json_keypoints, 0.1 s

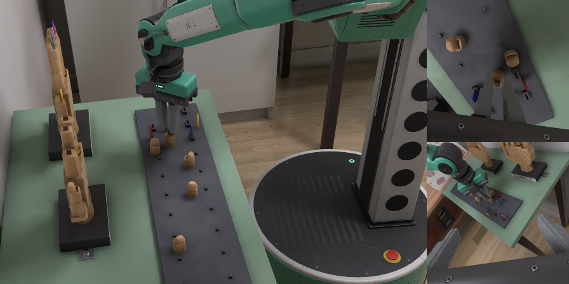R 457 8 261, 31 77 -55, 75 -56 -36, 110. L 513 319 49, 0 0 -100, 85 -52 0, 14. Base. Camera 515 1314 787, -7 -78 -62, -100 9 0
{"right": {"points": [419.4, -85.0, 327.5, 408.3, 44.0, 284.6, 505.5, -28.5, 237.9]}, "left": {"points": [513.6, 318.7, 169.5, 527.7, 309.8, 49.4, 498.7, 327.4, 49.5]}, "base": [0.0, 0.0, 0.000]}

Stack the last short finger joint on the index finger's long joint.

{"right": {"points": [419.4, -85.1, 327.5, 408.2, 43.9, 284.6, 505.4, -28.6, 237.9]}, "left": {"points": [513.4, 318.2, 161.4, 527.6, 309.3, 41.4, 498.6, 326.9, 41.5]}}
